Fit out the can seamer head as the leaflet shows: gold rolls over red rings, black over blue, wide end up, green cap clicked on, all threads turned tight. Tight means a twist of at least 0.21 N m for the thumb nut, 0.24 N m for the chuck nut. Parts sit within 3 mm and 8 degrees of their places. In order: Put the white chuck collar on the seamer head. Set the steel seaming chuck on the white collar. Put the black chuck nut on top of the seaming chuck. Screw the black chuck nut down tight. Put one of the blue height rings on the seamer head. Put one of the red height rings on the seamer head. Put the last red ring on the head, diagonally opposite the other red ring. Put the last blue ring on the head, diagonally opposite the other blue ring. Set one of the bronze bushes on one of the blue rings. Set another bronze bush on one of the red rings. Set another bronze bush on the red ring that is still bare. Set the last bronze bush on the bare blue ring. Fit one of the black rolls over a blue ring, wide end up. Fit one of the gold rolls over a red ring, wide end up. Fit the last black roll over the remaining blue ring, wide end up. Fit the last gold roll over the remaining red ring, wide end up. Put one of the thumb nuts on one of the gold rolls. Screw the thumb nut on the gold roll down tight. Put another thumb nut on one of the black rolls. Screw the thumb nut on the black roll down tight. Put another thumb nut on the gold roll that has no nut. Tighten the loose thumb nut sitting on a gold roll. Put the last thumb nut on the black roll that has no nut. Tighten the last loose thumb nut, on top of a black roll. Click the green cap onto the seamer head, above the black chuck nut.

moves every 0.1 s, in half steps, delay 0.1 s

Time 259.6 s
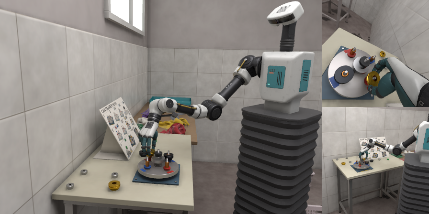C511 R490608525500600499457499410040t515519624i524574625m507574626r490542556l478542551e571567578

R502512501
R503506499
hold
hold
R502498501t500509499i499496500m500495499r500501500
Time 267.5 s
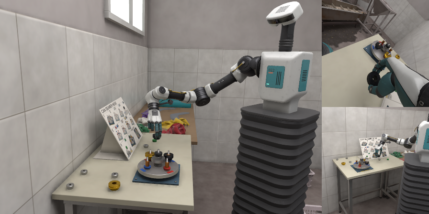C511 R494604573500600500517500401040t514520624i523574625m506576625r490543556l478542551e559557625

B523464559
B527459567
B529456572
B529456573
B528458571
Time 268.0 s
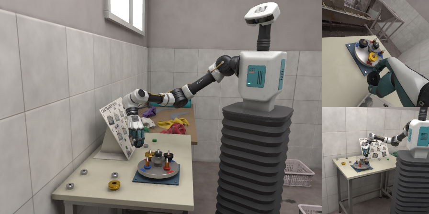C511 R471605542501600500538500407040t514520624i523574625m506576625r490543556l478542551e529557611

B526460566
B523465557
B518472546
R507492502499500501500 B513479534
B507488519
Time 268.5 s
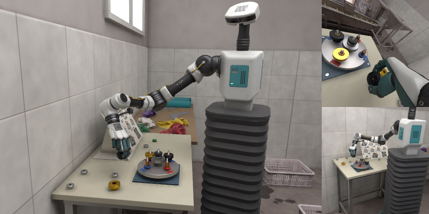C511 R458605507501600501558500418040t514520624i523574625m506576625r490543556l478542551e495557584

hold
hold
hold
hold
hold
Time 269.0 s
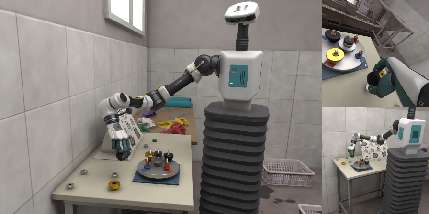C511 R459604506500600500559500419040t514520624i523574625m506576625r490543556l478542551e494557583

hold
hold
hold
hold
R506480501
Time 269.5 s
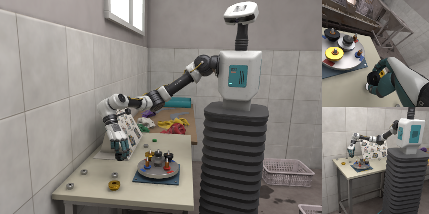C511 R458605505500600500559500419040t514520624i523574625m506576625r490543556l478542551e494557583

R508468501
R521460500
R540462498
R571468495500502500500
R594476494
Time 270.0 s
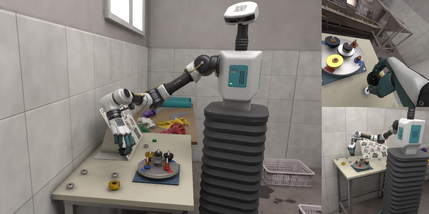C511 R465597505500600500558500419040t514520624i523574625m506576625r490543556l478542551e492554589

R607482494500502500500
R599484493
R576490494499502498500
R549496496
R523502496
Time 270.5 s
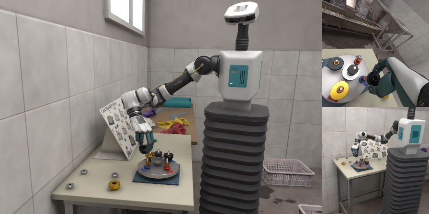C511 R485595503500600500557500418040t514520624i523574625m506576625r490543556l478542551e495556596

R509504498
R504502499
hold
hold
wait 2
Ri501496500
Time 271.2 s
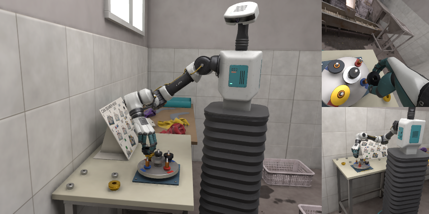C511 R487596503500600500557500418040t514520624i523574625m506576625r490543556l478542551e496558596

hold
hold
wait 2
R502496499
hold
R503498497
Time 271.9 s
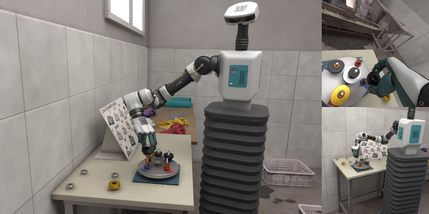C511 R487596503500600500557500418040t514520624i525574626m507576625r490543556l478542551e496558596

hold
R502496499
hold
R503498500
R506504501
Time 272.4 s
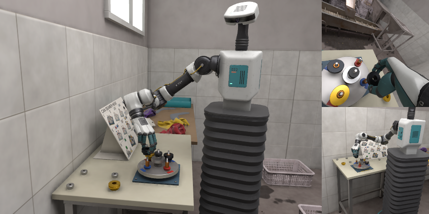C511 R487596503500600500557500418040t514520624i525575626m507576625r490543556l478542551e496558596

R507510502
R504512502
R503512500
R502510499
R502512499
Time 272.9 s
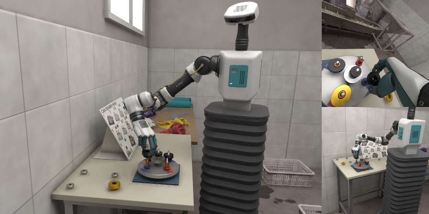C511 R487600503500600500557500418040t514520624i525574626m507576625r490543556l478542551e498561596

R503516500
R504518499
R503520500t501511498i499495499
R502518499
R503518500
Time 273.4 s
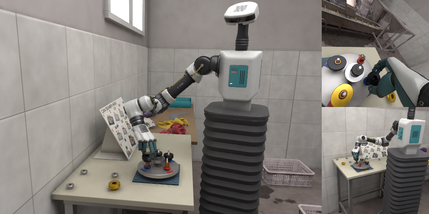C511 R487605503500600500557500418040t514520624i525574625m507576625r490543556l478542551e501563595

R503518500
R502520499
R503516497
R502510499
hold
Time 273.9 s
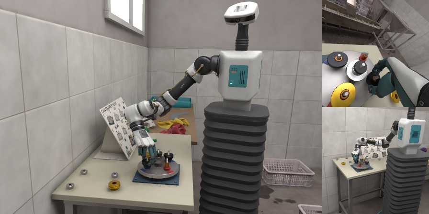C511 R488611503500600500557500418040t515519624i524574625m507575625r490543556l478542551e504567594

hold
R503500500t501508499i499497500m500496499
Rt500503500i500499500m500499500
Rt500499500i500501500m500501500
Rt500497500i500503500m500503500
Rt500495500i500505500m500505500
R502498499t500493500i500506500m500506500r500498504l501498502
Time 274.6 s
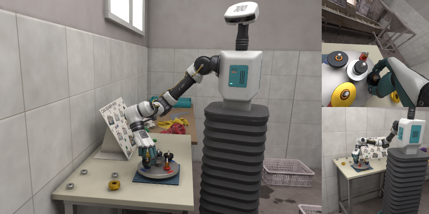C511 R488611503500600500557500418046t515517624i524577626m507579626r490543556l478542551e504567594

Rt500495500i500504500m500503500r500499503l501497503
Rt500498500r500498507l500499504
Rr500500504l500499503
Rr500499503
R503494500r500500502l500500502
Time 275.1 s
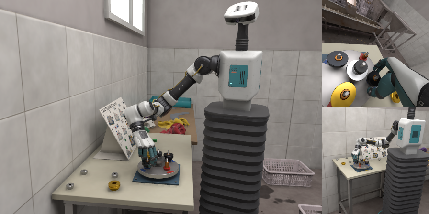C511 R487611503500600500557500418054t515512625i524581626m507582626r490541562l478539556e504567594

R503488500r500500502l500500502
R503476500r500500502
R502460499r500500502l501500502
R500448497t500498500i499502500m500501500
R495452494501504502500r500499501l501500502
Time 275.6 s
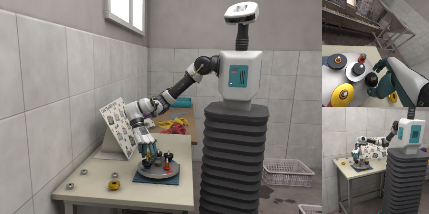C511 R488606503500600500557500418054t515512625i524581626m507582626r490541565l479539558e502565595

R484466487501508502500l500500501
R467484470500516500500
R450500456500524500500
R435510444500532500500
R426514439500536500500
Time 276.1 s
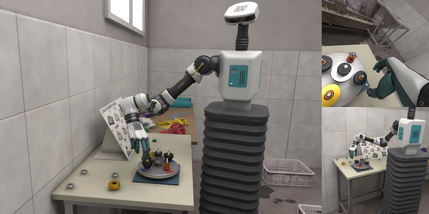C511 R477601495500600500543500410057t515510625i523583626m507583626r490540566l479539560e501565585

R422514438501538502500
R423516436500538503500
R430516441500534503500
R439518452500530503500
R457520468500520503500
